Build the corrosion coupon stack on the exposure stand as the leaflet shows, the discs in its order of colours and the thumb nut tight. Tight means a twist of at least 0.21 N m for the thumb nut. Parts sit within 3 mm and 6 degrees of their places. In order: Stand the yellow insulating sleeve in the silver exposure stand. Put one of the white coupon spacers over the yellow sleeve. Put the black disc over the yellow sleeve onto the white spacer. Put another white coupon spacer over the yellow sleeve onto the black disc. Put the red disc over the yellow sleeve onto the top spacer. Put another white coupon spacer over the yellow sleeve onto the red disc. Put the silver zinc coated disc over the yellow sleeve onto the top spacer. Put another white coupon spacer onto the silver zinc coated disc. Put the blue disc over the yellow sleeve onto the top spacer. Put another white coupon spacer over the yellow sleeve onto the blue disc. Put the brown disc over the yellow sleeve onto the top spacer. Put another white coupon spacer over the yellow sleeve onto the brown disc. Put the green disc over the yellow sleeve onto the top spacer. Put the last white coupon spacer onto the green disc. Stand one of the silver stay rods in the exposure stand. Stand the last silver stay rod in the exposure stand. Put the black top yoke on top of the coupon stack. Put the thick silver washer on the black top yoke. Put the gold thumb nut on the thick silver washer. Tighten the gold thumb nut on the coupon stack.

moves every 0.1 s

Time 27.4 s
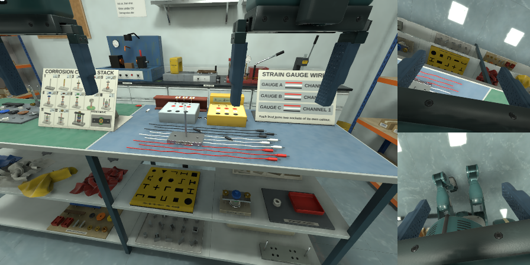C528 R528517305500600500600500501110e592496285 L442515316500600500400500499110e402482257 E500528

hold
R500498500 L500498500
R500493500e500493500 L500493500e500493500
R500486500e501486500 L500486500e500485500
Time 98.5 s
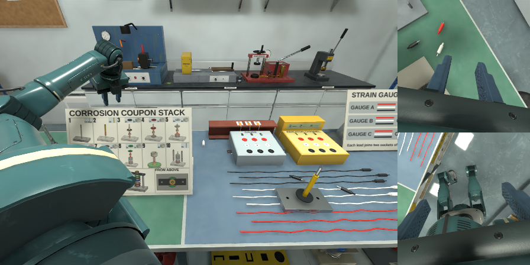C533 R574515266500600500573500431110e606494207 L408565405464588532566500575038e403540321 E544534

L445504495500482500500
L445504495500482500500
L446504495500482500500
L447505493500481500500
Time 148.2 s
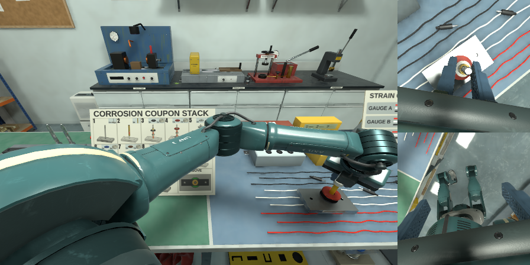C533 R574515266500600500573500431110e606493206 L609598333537586534568500427022e515553329 E544534

L500532499
L500525499
L500516500500501500515
L499508500500501500514
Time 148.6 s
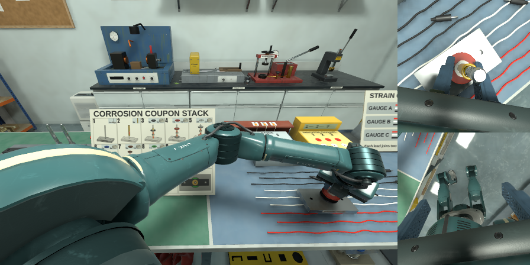C533 R574515266500600500573500431110e606494206 L609608332537586534567500426033e515558328 E544534

hold
hold
hold
hold
L500492500
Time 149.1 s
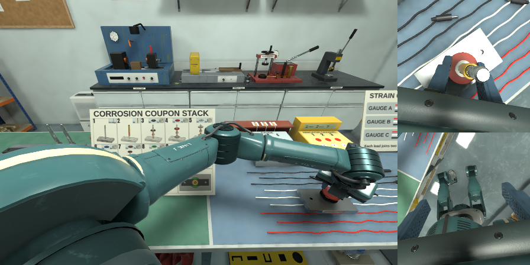C533 R574515266500600500573500431110e606493206 L608608333537586534567500426036e514558328 E544534

L500481500
L501466500
L500456501
L498451504500499500500
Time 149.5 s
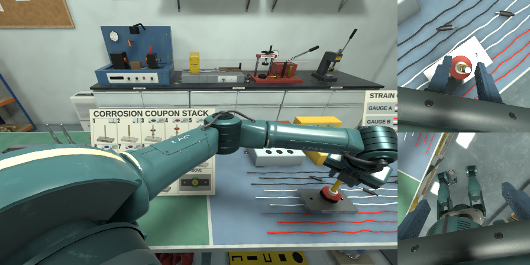C533 R574515266500600500573500431110e606494206 L608592333537586534567500426036e514552330 E544534

L494452508500498500500
L486460518500497500500
L478470529500495500500
L472480537500494501500
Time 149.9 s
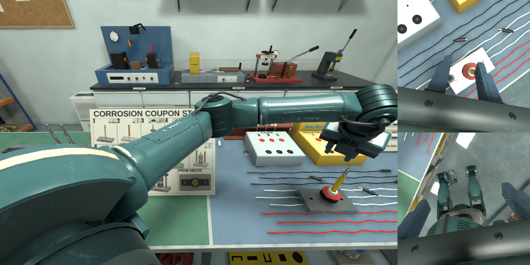C533 R574515266500600500573500431110e606494206 L601575342535586536572500430036e510543334 E544534

L468488540500493501500
L467491542500492500500
L467492542499492500500
L466493542500493500500
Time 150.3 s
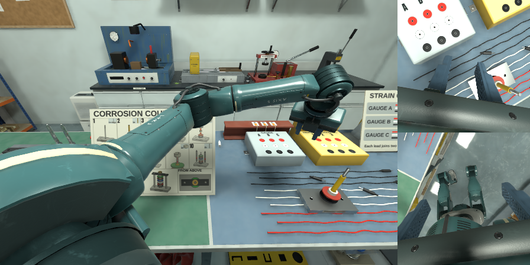C533 R574515266500600500573500431110e606494206 L586571361531587539579500439036e498542342 E544534

L465493541500493500500
L464493540500492500500
L463493539500492501500
L461494537500493501500
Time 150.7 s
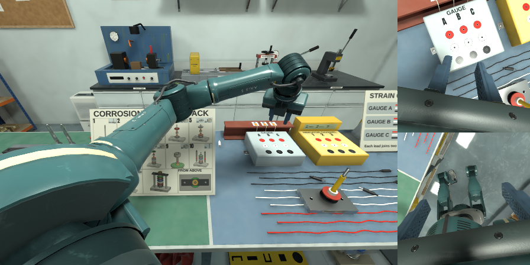C533 R574515266500600500573500431110e606494206 L569568378526587543586500448036e485541347 E544534

L459494535500493500528
L457495533500492500500
L456496532500493500500
L455497530500493500500
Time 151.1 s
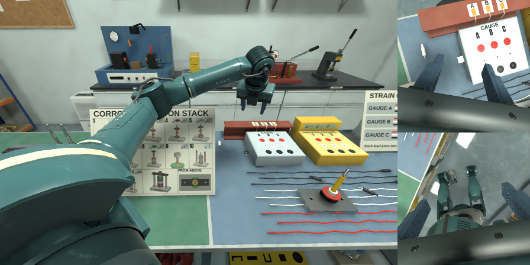C533 R574515266500600500573500431110e606494206 L550566393521587545591499458063e470541349 E544534

L454498527500493500500
L453499524500493501500
L454499522500493501500
L461499517500495500500
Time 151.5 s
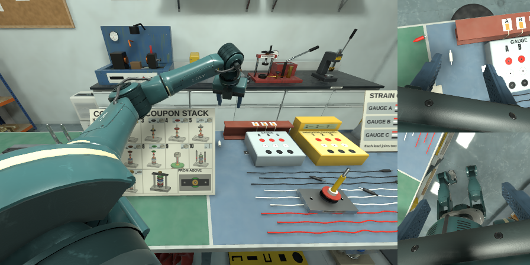C533 R574515266500600500573500431110e606494206 L529565403516587547595500468064e456541349 E544534

L470500512500496500500
L478500508500497500500
L481500507500498500500
L473501509500497500500
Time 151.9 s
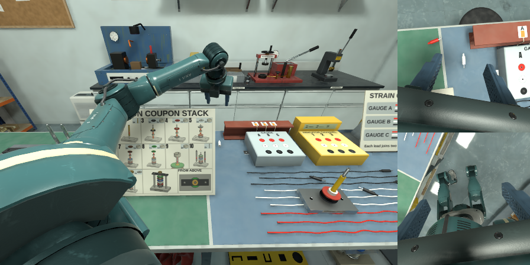C533 R574515266500600500573500431110e606494206 L519566407515587548596499472064e448541348 E544534

L463501512500497501500e474498495
L454501513500498500500e468497491
L450502512500499500500
L448504511
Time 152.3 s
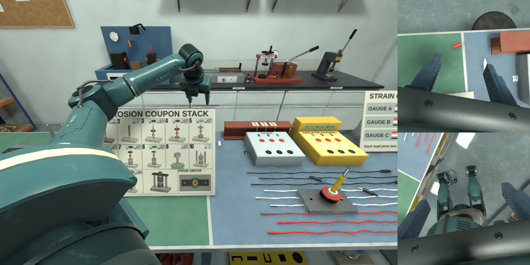C533 R574516266500600500573500431110e607494206 L498567412513587548597500474064e435541344 E544534

L448504510499502500500
L448504508499504500500
L448505506499506500500
L448506504499508500500
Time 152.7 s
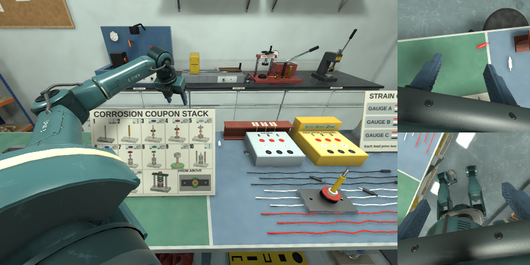C533 R574516266500600500573500431110e607494206 L475569415516587546595500467064e420541336 E544534

L448506503499509500500
L448507501499511501500
L448508499499513501500
L449508497499514500500
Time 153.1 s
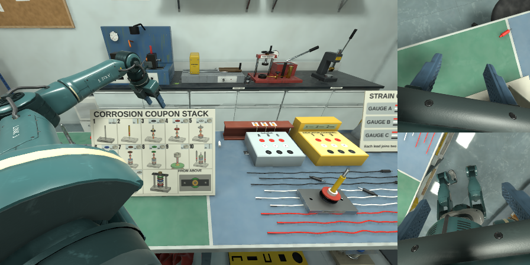C533 R574516266500600500573500431110e607494206 L452572415523588542587500451064e409540327 E544534

L449508496499515500500
L449509496499516501500
L449509495499516501500e492501492
L450510492499514500500e493503491
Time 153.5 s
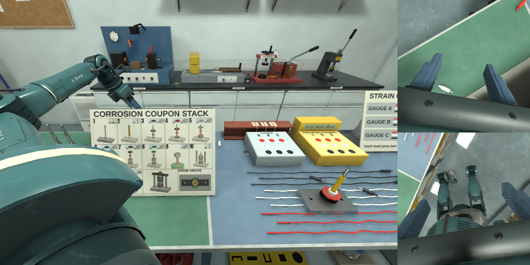C533 R574516266500600500573500431110e606494206 L429576413532588534574500432064e403539321 E544534

L451512488499512500500
L452514483500510500500
L454516479500507500500
L457517474500503500500
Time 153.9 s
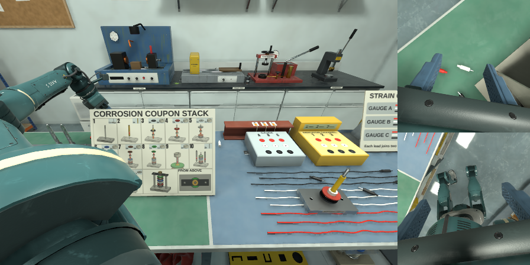C533 R574515266500600500573500431110e606494206 L408583405536588530564500424064e399538315 E544534

L461519471501500500500e482503472
L464521467501498499500e482505468
L467522465501496498500
L468522464501495499500
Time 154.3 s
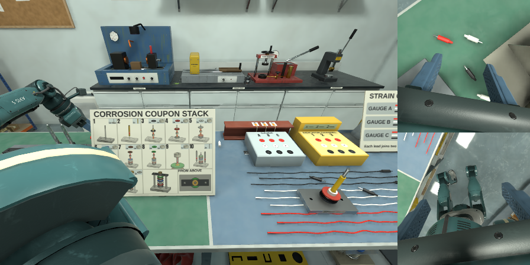C533 R574516266500600500573500431110e607494206 L392593390536587533568500426064e392540301 E544534

L469522464501496499500
L469524465500497499500
L469525465500498500500
L471524467500498500500e495513477
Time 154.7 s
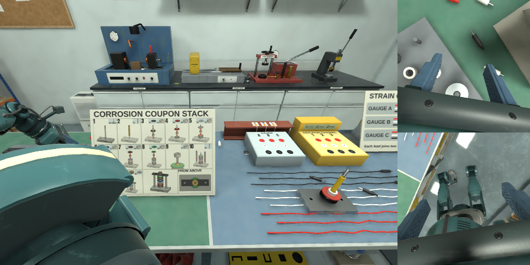C533 R574516266500600500573500431110e606494206 L378604374535587536571500430064e387542287 E544534

L474522469
L480518476
L486512485
L493506493500500500500
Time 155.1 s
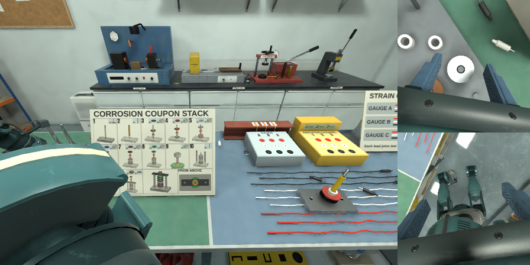C533 R574515266500600500573500431110e606494206 L371610365535587536571500430064e387547281 E544534

hold
hold
hold
L501508501
L501517501
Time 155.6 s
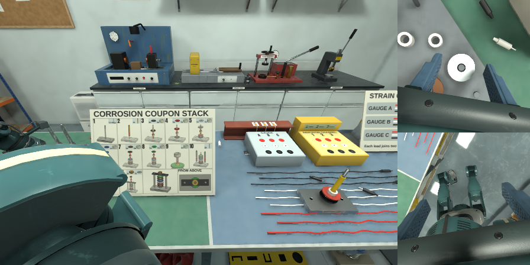C533 R574515266500600500573500431110e606494206 L370612365535587536571500430064e387547281 E544534

L500519501
L500517500
L500510500
hold
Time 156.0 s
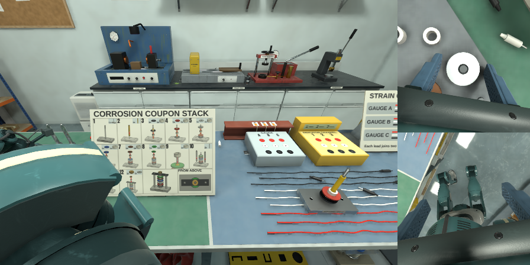C533 R574515266500600500573500431110e606494206 L371619365535586536571500430064e387551283 E544534

L500500500
L500500500500500500476
hold
hold
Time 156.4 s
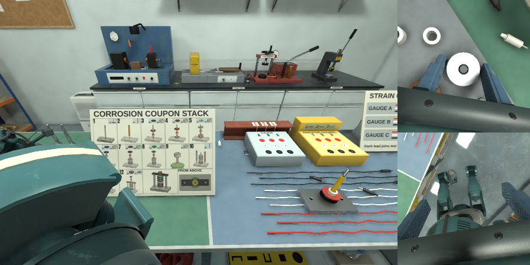C533 R574515266500600500573500431110e606494206 L371619365535587536571500430049e387551283 E544534

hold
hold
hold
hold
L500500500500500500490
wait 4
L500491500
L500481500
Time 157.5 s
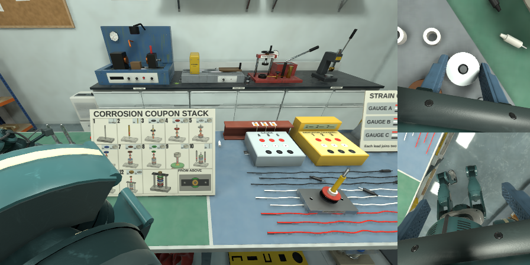C533 R574515266500600500573499431110e606494206 L371617365535586536572500430048e387550282 E544534

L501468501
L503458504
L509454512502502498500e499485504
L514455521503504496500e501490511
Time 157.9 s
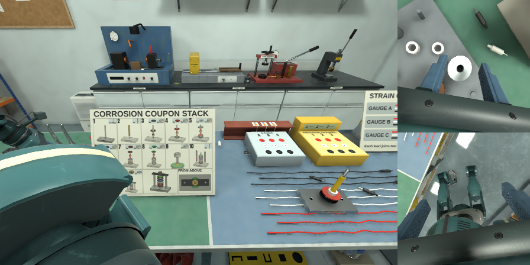C533 R574515266500600500573500431110e606494206 L372600368536586537571500429049e386543282 E544534

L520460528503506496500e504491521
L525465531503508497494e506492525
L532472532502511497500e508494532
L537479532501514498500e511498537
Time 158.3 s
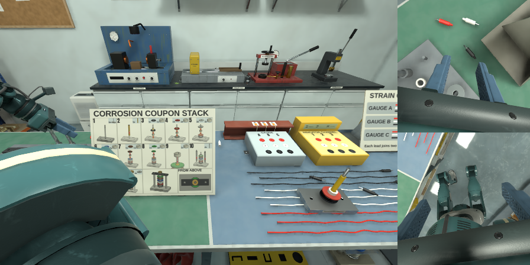C533 R574515266500600500573500431110e606494206 L383584381545582535561500421040e389539293 E544534

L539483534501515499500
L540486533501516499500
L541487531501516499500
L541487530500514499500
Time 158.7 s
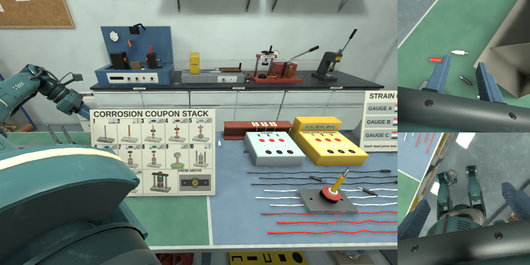C533 R574516266500600500573500431110e606494206 L401577395554581524540500408040e397538312 E544534

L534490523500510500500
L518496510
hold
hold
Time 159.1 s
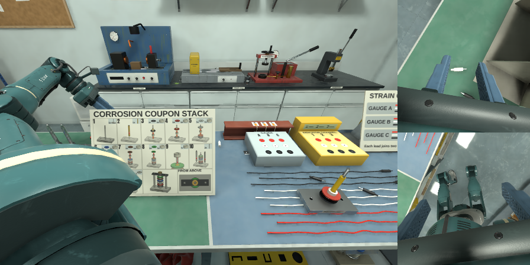C533 R574516266500600500573500431110e606494206 L410575401555581519532500405040e402539320 E544534

hold
L500500500500500500536
L500500500
hold
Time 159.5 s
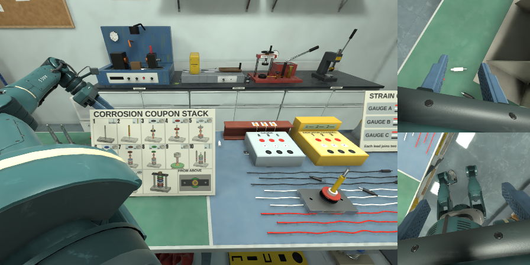C533 R574516266500600500573500431110e606494206 L410575401555581519532500405051e402539320 E544534

hold
hold
hold
hold
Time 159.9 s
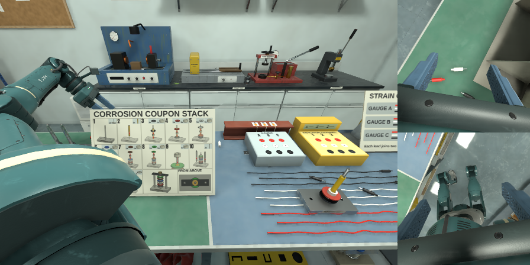C533 R574516266500600500573500431110e606494206 L410575401555581519532500405076e402539320 E544534

hold
L496500498500497501481
L492501497499494502500
L485502494499490503500
L481502492498487504500
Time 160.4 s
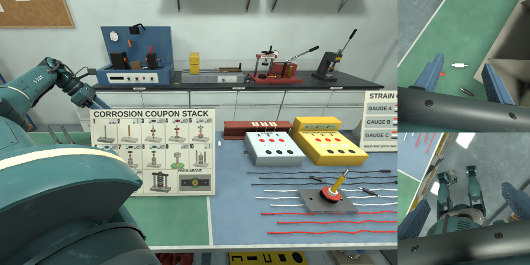C533 R574516266500600500573500431110e606494206 L407575400551583523540500408057e399538316 E544534

L478502491497485505500
L477502491497484505500
L476502490497483505500
L475502490497483505500
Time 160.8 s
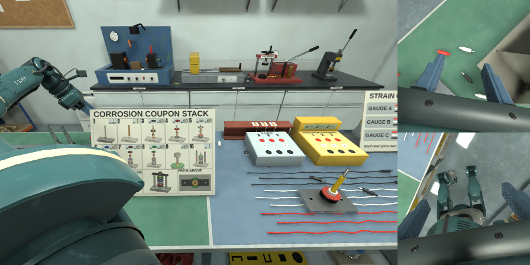C533 R574516266500600500573500431110e606494206 L396576395539587530562500421057e394535307 E544534

L476503490496484505500
L476503489496484505500
L476502489496483504500
L476502489496483504500e496496490
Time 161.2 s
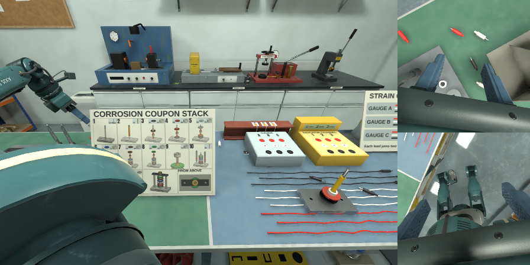C533 R574516266500600500573500431110e606494206 L386577391525591532580500439057e392532301 E544534

L477504488495484504500
L479505488495484503500
L482506487495483503500
L484509486495483503500
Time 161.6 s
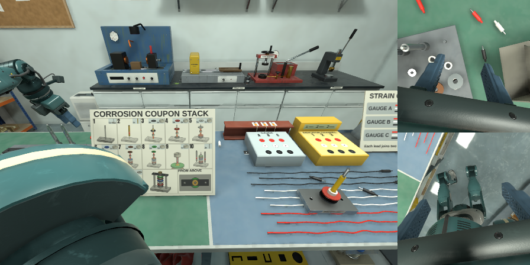C533 R574516266500600500573500431110e606494206 L376580385512595530592500462057e391529297 E544534

L487512486494484502500
L490513485494484501500
L493515484494483501500
L494517483494483501500
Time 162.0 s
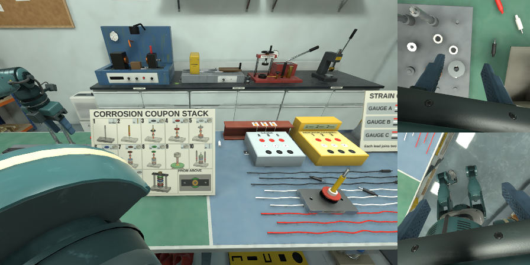C533 R574516266500600500573500431110e606494206 L372586378504597523599500486057e390527294 E544534

L495518483495484501500
L496518483495484501500e498500494
L497518484494484500500
L498520486495486500500
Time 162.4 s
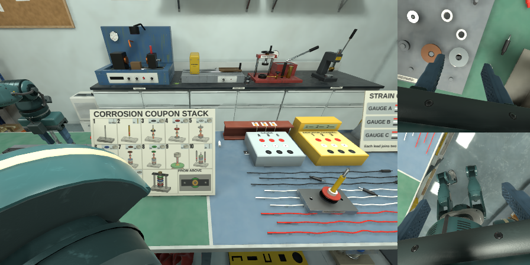C533 R574516266500600500573500431110e606494206 L370594371498599515599500512057e390526292 E544534

L498526489496490500500
L498530492497493499500
L499528496499496499500
L499520499
